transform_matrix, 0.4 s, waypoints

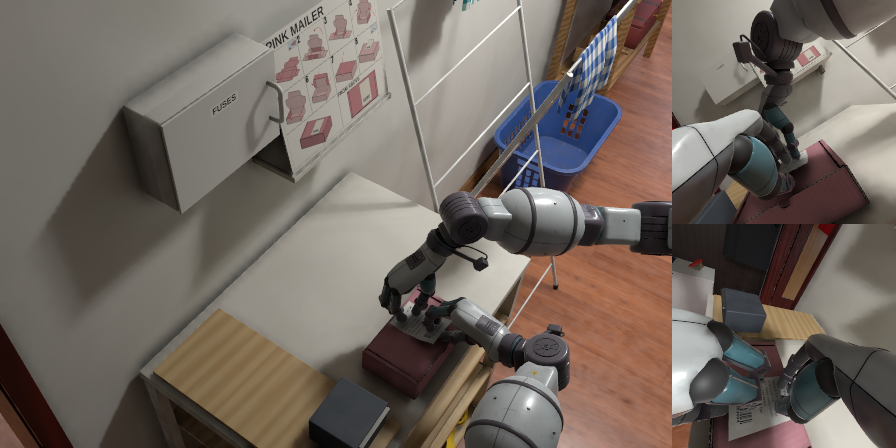R 658 2 867, -8 4 -100, 62 79 -2, 12, tips 21 42 153, 30 74 155, 6 74 155. L 574 5 879, 59 -2 -81, -81 0 -59, 16, tips 21 -39 154, 30 -75 155, 5 -76 155. Base. Camera 249 826 2094, 41 -55 -73, -80 -60 0
right matrix: -0.782 0.618 -0.080 0.658 0.617 0.786 0.037 0.002 0.086 -0.021 -0.996 0.867; gripper: 0.012; thumb: 0.021 0.042 0.153; index: 0.030 0.074 0.155; middle: 0.006 0.074 0.155
left matrix: -0.009 -0.806 0.592 0.574 -1.000 -0.005 -0.021 0.005 0.020 -0.592 -0.806 0.879; gripper: 0.016; thumb: 0.021 -0.039 0.154; index: 0.030 -0.075 0.155; middle: 0.005 -0.076 0.155
base: 0.000 0.000 0.000

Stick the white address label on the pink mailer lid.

right matrix: -0.780 0.616 -0.109 0.657 0.616 0.787 0.037 0.002 0.108 -0.039 -0.993 0.852; gripper: 0.024; thumb: 0.021 0.043 0.153; middle: 0.005 0.098 0.161
left matrix: -0.013 -0.810 0.587 0.562 -1.000 -0.001 -0.023 0.005 0.019 -0.587 -0.809 0.878; gripper: 0.015; thumb: 0.021 -0.040 0.154; index: 0.030 -0.076 0.154; middle: 0.005 -0.076 0.154
